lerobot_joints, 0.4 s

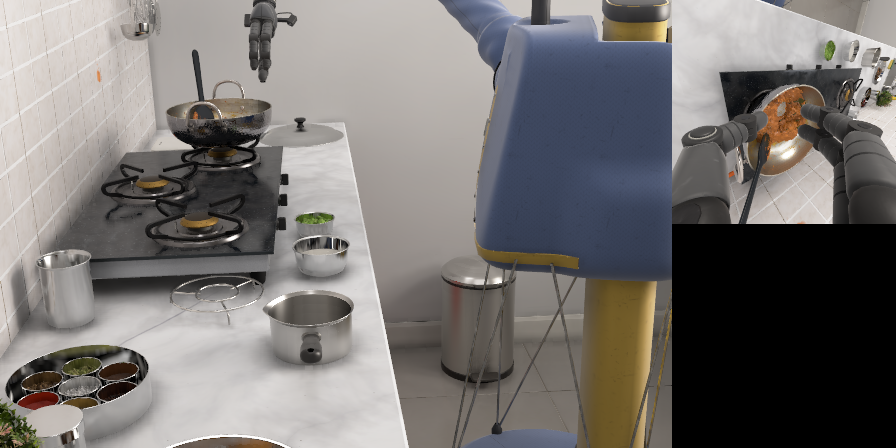R joints 133 53 -118 95 -69 56 41, 742 -295 294, -9 60 -80, -17 78 60, 41, tips 0 -33 175, 15 31 177, -15 31 177. Torso joints 527. Base. Camera 44 1925 658, 22 -92 -32, -98 -22 -4
{"j1.pos": 133.2, "j2.pos": 53.0, "j3.pos": -118.4, "j4.pos": 94.7, "j5.pos": -69.0, "j6.pos": 55.7, "j7.pos": 40.8, "grip.pos": 27, "thumb_x.pos": 0.0, "thumb_y.pos": -32.9, "thumb_z.pos": 175.5, "index_x.pos": 15.2, "index_y.pos": 30.8, "index_z.pos": 176.8, "middle_x.pos": -15.2, "middle_y.pos": 30.6, "middle_z.pos": 177.1, "t1.pos": 526.6, "forward.pos": 0.0, "left.pos": 0.0, "turn_left.pos": 0.0}

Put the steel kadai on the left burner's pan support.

{"j1.pos": 132.8, "j2.pos": 42.9, "j3.pos": -129.5, "j4.pos": 74.5, "j5.pos": -74.9, "j6.pos": 67.3, "j7.pos": 25.1, "grip.pos": 33, "thumb_x.pos": 0.0, "thumb_y.pos": -36.6, "thumb_z.pos": 177.2, "index_x.pos": 15.2, "index_y.pos": 35.6, "index_z.pos": 178.1, "middle_x.pos": -15.2, "middle_y.pos": 35.3, "middle_z.pos": 178.4, "t1.pos": 526.4, "forward.pos": 0.0, "left.pos": 0.0, "turn_left.pos": 0.0}
